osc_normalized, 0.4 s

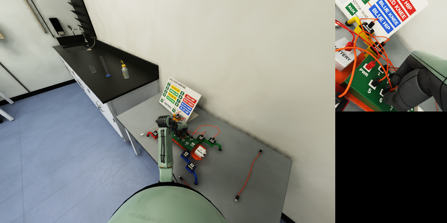R 589 -93 105, -14 -15 -98, 70 -71 1, 0, tips 18 42 148, 22 65 150, 8 54 76, -13 51 68. Base. Head 0 44. Camera 111 -1 807, 72 0 -69, 0 -100 0

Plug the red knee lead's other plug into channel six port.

[0.009, -0.010, 0.092, 0.000, 0.000, 0.000, 1.00, -0.013, -0.108, 0.032, -0.019, 0.112, 0.044, 0.000, -0.009, 0.008, 0.000, -0.011, 0.000, 0.000, 0.000, 0.000, 0.000, 0.000]
